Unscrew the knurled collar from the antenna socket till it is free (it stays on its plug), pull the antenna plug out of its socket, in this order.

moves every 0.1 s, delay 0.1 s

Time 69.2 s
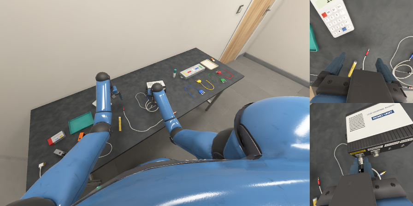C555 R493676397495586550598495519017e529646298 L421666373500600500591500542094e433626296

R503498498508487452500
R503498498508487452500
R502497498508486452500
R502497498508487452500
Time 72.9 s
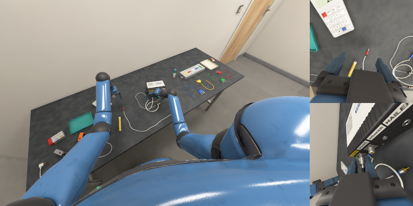C555 R490675397427550547549586486028e543651289 L421666373500600500591500542094e433626296

R500499501492511541500
R501499501493510536500
R502500501495508526500
R501500500497505516472
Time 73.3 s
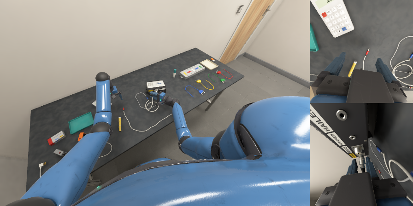C555 R490674397418509557491596472028e545652286 L421666373500600500591500542094e433626296

R500500500499503507500
R500500499500501502500
hold
hold
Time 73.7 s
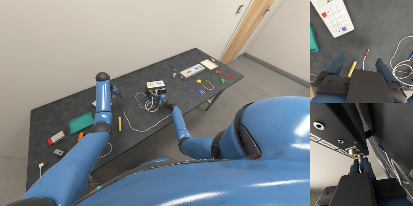C555 R491674397420502560481594471017e544652286 L421666373500600500591500542094e433626296

hold
R500499500500499499500
R500499499501498495500
R499499499503497489500
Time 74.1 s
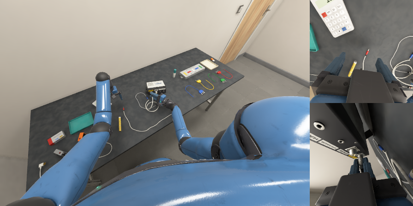C555 R490674397419503559483594471017e544652286 L421666373500600500591500542094e433626296

R499500499505494478500
R499501498507491468500
R500501498508489462500
R500502498508488458500
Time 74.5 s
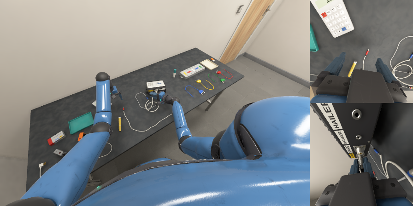C555 R490675397422538550532593480017e544652288 L421666373500600500591500542094e433626296

R500502498509487456500
R501502498509487454500
R502501498509486453500
R502501498509486453500
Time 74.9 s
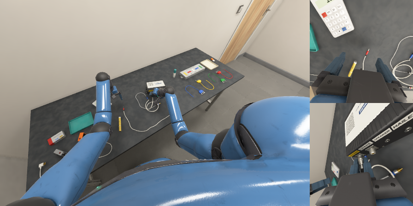C555 R491676397456577545587549502017e538649295 L421666373500600500591500542094e433626296

R502501498509486453500
R503500498509486453500
R503499498509486453500
R503499498508486452500
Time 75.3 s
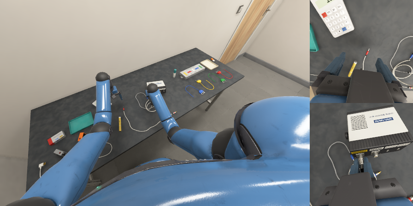C555 R493676397502585552597485521017e529646298 L421666373500600500591500542094e433626296

R503498498508487452500
R503497498508487452500
R502497498508487452500
R502496498508487452500
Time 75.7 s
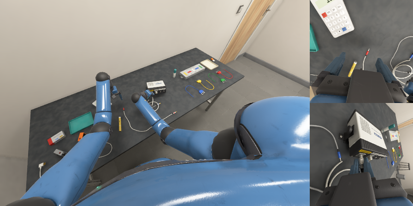C555 R494676397546558567555422530017e519644297 L421666373500600500591500542094e433626296

R501496497508487452500
R501495497508488454500
R500496497505491465500
R500497497503495479500
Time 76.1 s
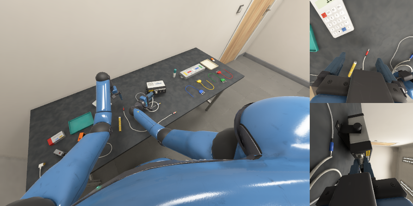C555 R494674397556508583481404522017e514643294 L421666373500600500591500542094e433626296

R500498496502498490500
hold
hold
R500498496500500500511
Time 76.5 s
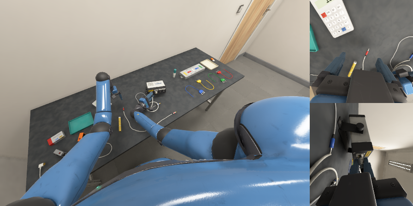C555 R494674397554502584472406520017e514642295 L421666373500600500591500542094e433626296

hold
hold
hold
hold
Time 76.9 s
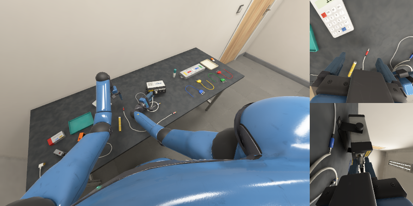C555 R494674397554502584472406520028e514643295 L421666373500600500591500542094e433626296

hold
hold
R501502501498502506500
R501502501497505516500
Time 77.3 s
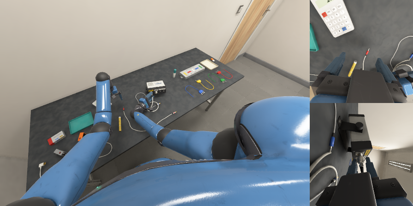C555 R494674397555505583476405521028e514643295 L421666373500600500591500542094e433626296

R501501500495508530500
R501502499492511542500
R500503498491513547500
R498503499491513549500
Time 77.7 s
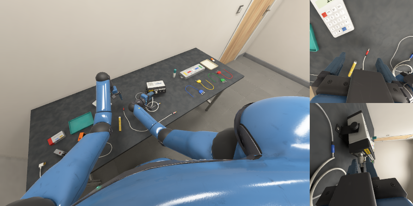C555 R494675397553545572535411530028e516644296 L421666373500600500591500542094e433626297

R498503500490513549500
R498502500490513548500
R497502499491513548500
R497502499491513548500
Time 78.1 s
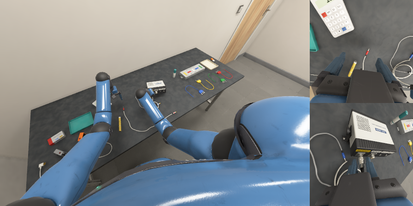C555 R493676397516582555590465525028e525645298 L421666373500600500591500542094e433626296

R497501500491512548500
R497500500491512549500
R497500500491513549500
R497499500491513548500
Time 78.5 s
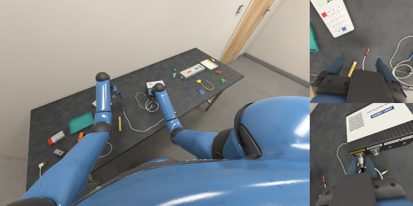C555 R492676397469583546595530509028e533647297 L421666373500600500591500542094e433626296

R497499500491513549500
R497499500491513549500
R498499500491512546500
R499499500492511544500
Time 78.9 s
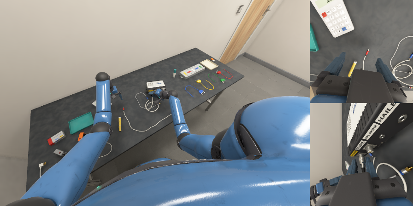C555 R490675397427549548549586486028e542651291 L421666373500600500591500542094e433626296

R500499501493511541500
R501500501493511536500
R501500501495508526500
R501500500497504516472
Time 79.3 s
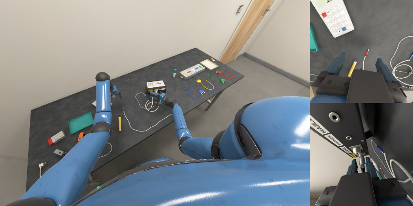C555 R490674397419506558487595472028e545652286 L421666373500600500591500542094e433626296

R500500499499502507500
R500500499500501502500
R500500500
hold
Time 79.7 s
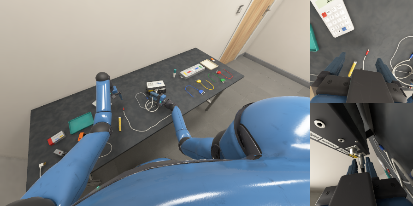C555 R490674397420501559480594471017e544652285 L421666373500600500591500542094e433626296

hold
R500499500500500499500
R500499500501499495500
R500500500502497489500
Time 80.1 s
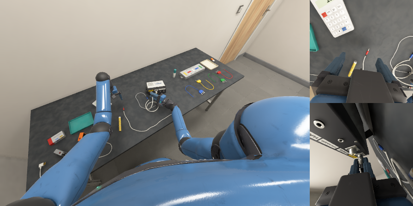C555 R490674397419503559482594471017e544652285 L421666373500600500591500542094e433626296

R499500499504493478500
R499501499507491468500
R500502499508489462500
R500502499508488458500
